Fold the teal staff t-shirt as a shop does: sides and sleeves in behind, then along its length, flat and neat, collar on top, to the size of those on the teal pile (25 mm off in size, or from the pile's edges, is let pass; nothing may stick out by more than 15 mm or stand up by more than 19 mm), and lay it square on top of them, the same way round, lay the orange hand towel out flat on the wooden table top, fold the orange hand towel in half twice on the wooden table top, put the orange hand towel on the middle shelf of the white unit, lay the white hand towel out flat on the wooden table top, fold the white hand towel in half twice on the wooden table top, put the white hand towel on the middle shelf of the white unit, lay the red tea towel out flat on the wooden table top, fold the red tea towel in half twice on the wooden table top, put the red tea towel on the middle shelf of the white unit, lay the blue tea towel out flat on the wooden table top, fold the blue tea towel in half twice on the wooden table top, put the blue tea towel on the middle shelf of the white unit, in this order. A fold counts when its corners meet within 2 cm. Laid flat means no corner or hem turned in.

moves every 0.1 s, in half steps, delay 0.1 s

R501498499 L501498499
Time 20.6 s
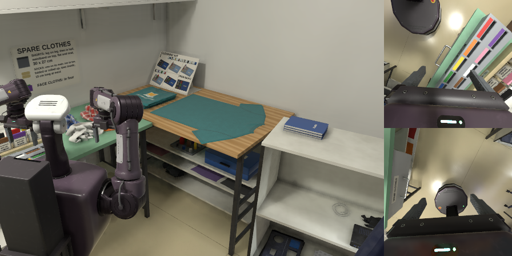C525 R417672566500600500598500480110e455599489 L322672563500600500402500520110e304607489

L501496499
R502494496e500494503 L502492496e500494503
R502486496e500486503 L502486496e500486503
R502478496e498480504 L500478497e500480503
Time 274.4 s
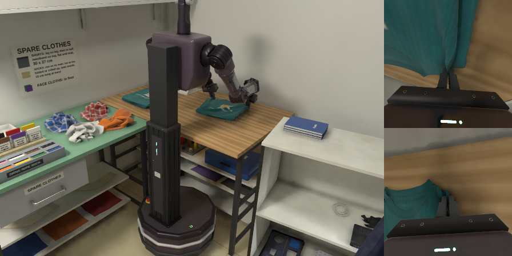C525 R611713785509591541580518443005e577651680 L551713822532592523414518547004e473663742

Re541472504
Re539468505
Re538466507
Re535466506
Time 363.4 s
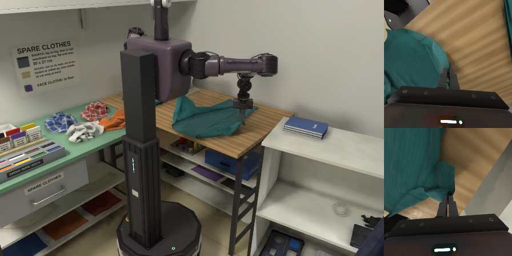C525 R582690673502600503599498486004e592591604 L491675739505600506477496597004e420582751

R490494461500506500500 L499456469501500499500e510460494
R488494465500506500500 L508458464501500499500e525452492
R489496467499504501500 L515458460501500499500e535456491
R489496467499504501500 L522460456501500499500e537456491
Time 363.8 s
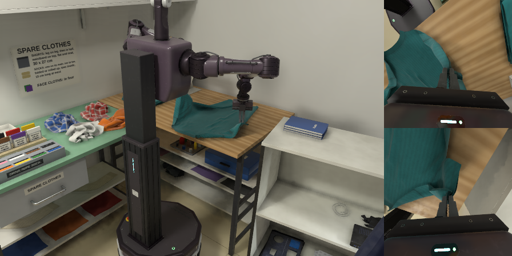C525 R580689665502600503598498483004e591591596 L493665731506600507477494597004e423573749

R489498470500506500500 L525464453501500499500e545454487
R490498477 L524470460e540464488
R491498484500502500500 L517478471e529480493
L508490485
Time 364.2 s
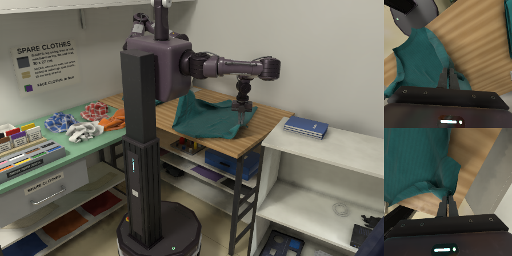C525 R578689660502600503598499480004e591591591 L498659723506599508477494597004e431565747

hold
hold
hold
L497498500501500499500
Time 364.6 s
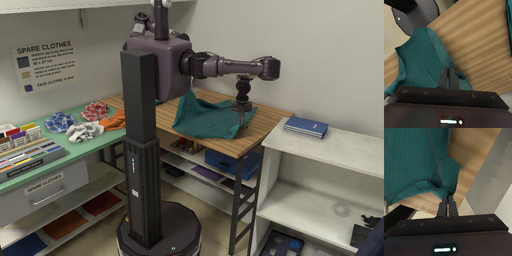C525 R578689660502600503598499480004e591591591 L499659723506600508477494597004e432565747

hold
hold
hold
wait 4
L505504490
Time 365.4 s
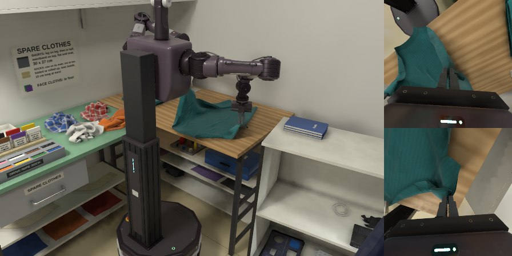C525 R578689660502600503598499480004e591591591 L499658723507599508477493597004e432564747

L514512485
L523522477499500501500
L529528472
L531530472
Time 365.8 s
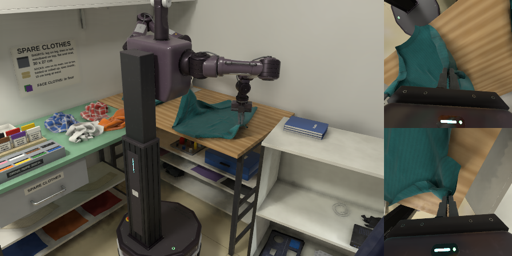C525 R578689660502600503598499480004e591591591 L504663718506600508477494597004e440566747

L531532472
R496498498 L530534471499500501500
L529536472e553516490
L530538473497500500500
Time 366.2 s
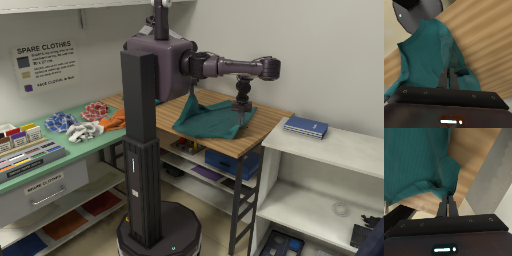C525 R578689660502600503598499480004e591591591 L511671712505600507477494597004e453570745

L531538472
L531540475
L530542473499502501500
L528542475
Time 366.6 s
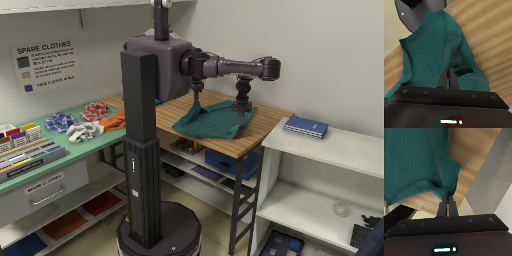C525 R578689660502600503598499480004e591591591 L518679707504600506477496597004e464577742

L530540476499500501500
L528538475
L527536476497500500500e538526480
L527536476496500501500e537524478
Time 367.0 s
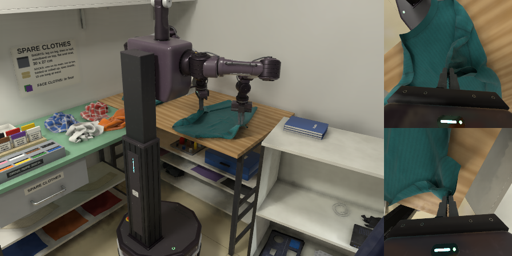C525 R578689660502600503598499480004e591591591 L526689701503600504477497597004e473583738

L525536477
L525536477499500501500
L525534477499500501500
L525532477497500500500
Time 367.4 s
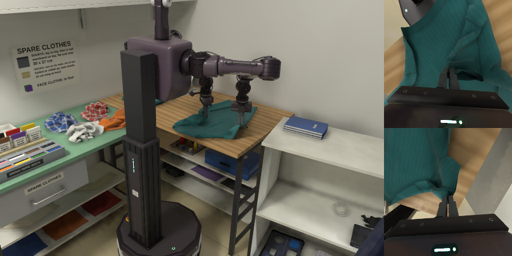C525 R578689660502600503598499480004e591591592 L532697696501600502477498597004e481589732

L522530480497500500500
L518524484499500501500
L511518488499500501500
L505508493
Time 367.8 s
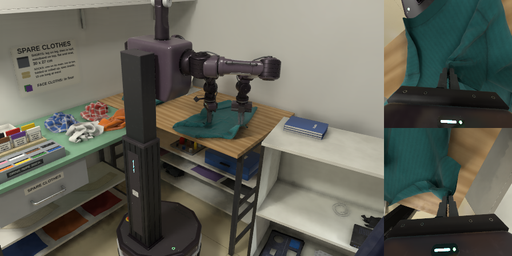C525 R578689660502600503598499480004e591591592 L537703692500600500477500597004e485594728

hold
hold
hold
hold
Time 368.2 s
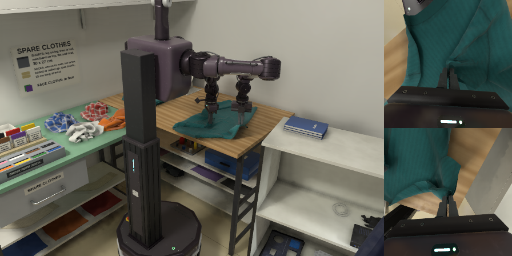C525 R578689660502600503598499480004e591591592 L537703692500600500477500597004e485595728

hold
L497498503
hold
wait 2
L502506496
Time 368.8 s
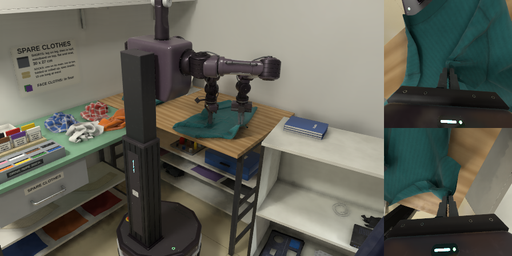C525 R578689660502600503598499480004e591591592 L537703693500600500477500597004e485595728

L506512492
L512518489
L515522487
L513522488e515512478
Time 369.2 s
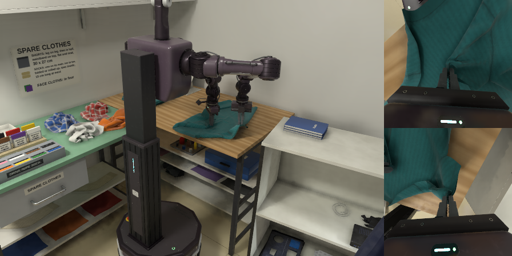C525 R578689660502600503598499480004e591591592 L540708690500600500477500597004e488598725

L512520489
L509516492
L506512495e505522490
L503510497e499524496
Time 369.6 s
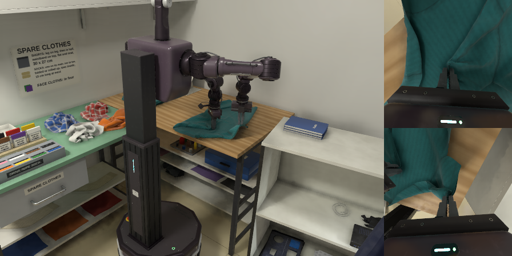C525 R578689660502600503598499480004e591591591 L543712689500600500477500597004e490601722

L502506496500500500514e497520497
L501502492e500518494
L501500486500500500530e502516493
L501498483e503514492
